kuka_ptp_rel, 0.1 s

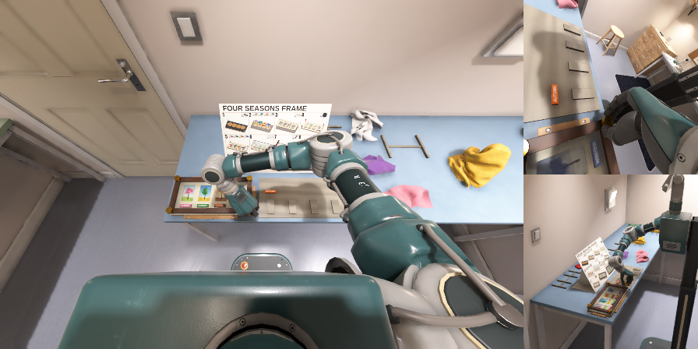R joints 64 4 -104 89 87 -102 -138, 319 49 848, 1 1 -100, -65 -76 -1, 17, tips 15 31 124, 23 61 125, 6 63 126, -10 43 56, -22 42 51. Torso joints 793. Base. Head 0 62. Camera 118 -1 1495, 47 0 -88, 0 -100 0

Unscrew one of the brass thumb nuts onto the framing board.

PTP_REL {A1 -0.31, A2 2.74, A3 1.46, A4 0.29, A5 1.03, A6 0.98, A7 2.53}
GRIP(1.5)
SET_thumb({thumb_x -0.1, thumb_y -0.9, thumb_z 0.0})
SET_middle({middle_x 0.1, middle_y 1.0, middle_z 0.1})
